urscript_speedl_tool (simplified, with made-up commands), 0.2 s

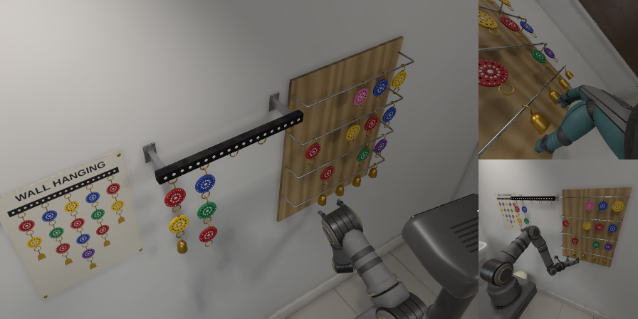R 323 1273 1090, -55 0 83, 83 0 55, 72, tips 13 -3 104, 18 82 105, 3 81 105. Base. Camera 2167, 0 69 72, 100 -1 0

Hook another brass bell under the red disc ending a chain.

speedl(in_tool([0.000, 0.001, 0.014, 0.00, 0.00, 0.00]), a=5)
rq_move(34)
set_thumb([0.000, 0.016, 0.001])
set_index([0.000, -0.012, 0.000])
set_middle([0.000, -0.015, 0.001])
set_base([0.000, 0.000, 0.00])
